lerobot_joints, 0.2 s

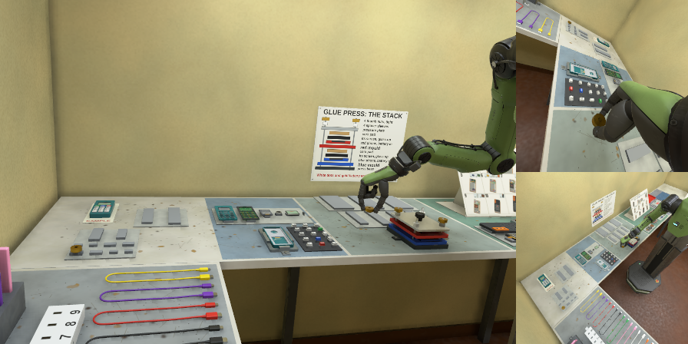R joints -25 27 126 -68 41, 352 -284 122, 3 -1 -100, 92 -38 3, 11, tips 15 28 124, 15 65 126, 7 44 65, -10 42 58. Torso joints 825. Base. Camera 756 840 478, -5 -97 -23, -100 3 7
{"j1.pos": -25.0, "j2.pos": 26.7, "j3.pos": 126.5, "j4.pos": -67.9, "j5.pos": 41.2, "grip.pos": 12, "thumb_x.pos": 15.1, "thumb_y.pos": 28.1, "thumb_z.pos": 124.2, "index_x.pos": 15.1, "index_y.pos": 64.6, "index_z.pos": 125.9, "middle_x.pos": 6.9, "middle_y.pos": 44.2, "middle_z.pos": 64.8, "ring_x.pos": -9.9, "ring_y.pos": 42.0, "ring_z.pos": 57.8, "t1.pos": 824.7, "forward.pos": 0.0, "left.pos": 0.0, "turn_left.pos": 0.0}

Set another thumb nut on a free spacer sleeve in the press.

{"j1.pos": -24.6, "j2.pos": 26.4, "j3.pos": 126.3, "j4.pos": -68.1, "j5.pos": 40.9, "grip.pos": 0, "thumb_x.pos": 15.7, "thumb_y.pos": 36.1, "thumb_z.pos": 122.4, "index_x.pos": 16.1, "index_y.pos": 57.2, "index_z.pos": 124.2, "middle_x.pos": 6.8, "middle_y.pos": 44.2, "middle_z.pos": 65.1, "ring_x.pos": -9.8, "ring_y.pos": 41.3, "ring_z.pos": 58.5, "t1.pos": 824.8, "forward.pos": -44.1, "left.pos": 0.4, "turn_left.pos": -1.2}
